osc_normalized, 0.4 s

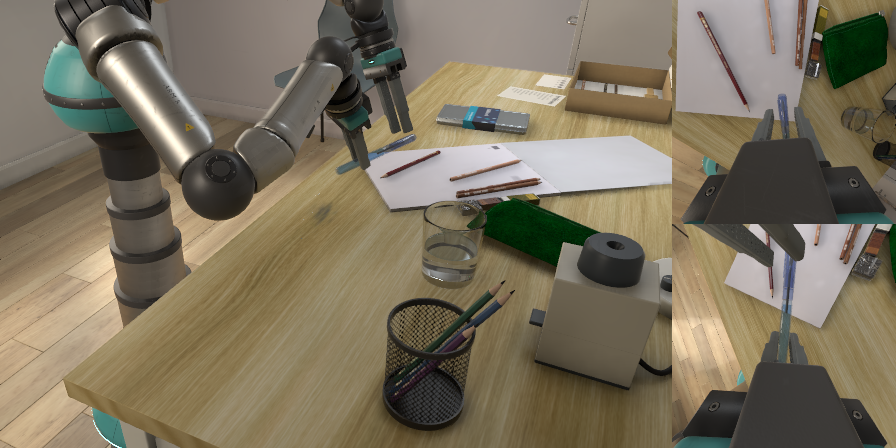R 405 -139 94, 34 35 -87, 33 -91 -24, 15. L 494 -100 134, 26 -29 -92, 22 -91 34, 30. Camera 114 -1044 504, 23 84 -50, 97 -26 1

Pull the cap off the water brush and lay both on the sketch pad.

[-0.001, 0.000, 0.000, 0.000, 0.000, 0.000, 1.00, 0.031, -0.046, -0.122, 0.000, 0.000, 0.000, 0.25]
